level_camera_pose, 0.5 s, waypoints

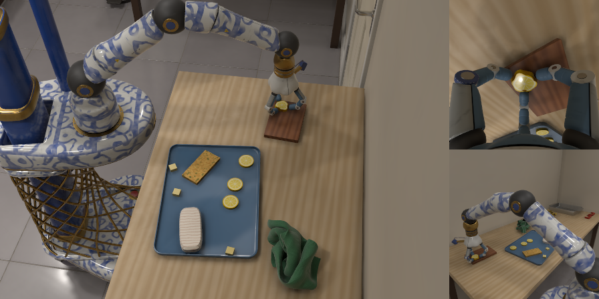R 141 1258 1217, 1 100 0, 27 0 -96, 44, tips 0 -30 133, 26 15 133, -26 15 133. Base. Camera 1274, -2 77 64, 100 3 0
R535815554501600500527500404044t500500500i500500500m500500500 B500500500

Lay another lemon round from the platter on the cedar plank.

R535814554501600500527500404050t500498500i502501500m498502500
